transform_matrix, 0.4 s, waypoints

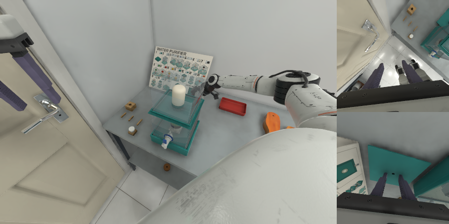R 580 -435 30, 46 36 -81, -63 77 -1, 40. L 507 112 373, 0 0 -100, -21 -98 0, 64. Base. Head -32 46. Camera 138 -42 573, 59 -37 -72, -53 -85 0
right matrix: -0.626 -0.634 0.455 0.580 -0.518 0.774 0.365 -0.435 -0.583 -0.008 -0.812 0.030; gripper: 0.040
left matrix: 0.978 -0.208 -0.004 0.507 -0.208 -0.978 0.001 0.112 -0.004 0.000 -1.000 0.373; gripper: 0.064
base: 0.000 0.000 0.000
head: -0.563 0.807

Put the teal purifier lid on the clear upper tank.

right matrix: -0.629 -0.637 0.446 0.435 -0.523 0.771 0.363 -0.516 -0.575 -0.005 -0.818 0.026
left matrix: 0.978 -0.208 -0.004 0.507 -0.208 -0.978 0.002 0.112 -0.004 -0.002 -1.000 0.373
head: -0.560 0.808
